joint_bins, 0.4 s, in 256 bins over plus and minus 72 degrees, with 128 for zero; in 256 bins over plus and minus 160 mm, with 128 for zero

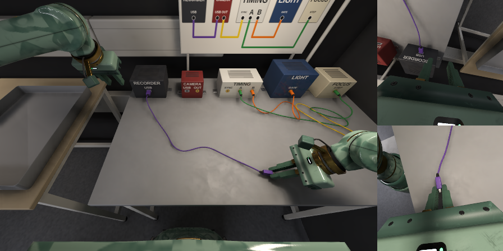R joints 89 92 -106 135 111 -55 143, 317 -269 23, 7 53 -84, 99 -11 1, 11. L joints 107 50 -93 100 104 -91 78, 595 262 164, 41 0 -91, 0 100 0, 36. Torso joints 285. Base. Head 0 52. Camera 163 0 463, 61 0 -79, 0 -100 0

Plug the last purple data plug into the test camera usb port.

136 121 142 135 132 120 132 0 128 129 132 137 132 132 126 83 128 128 128 128 128 128
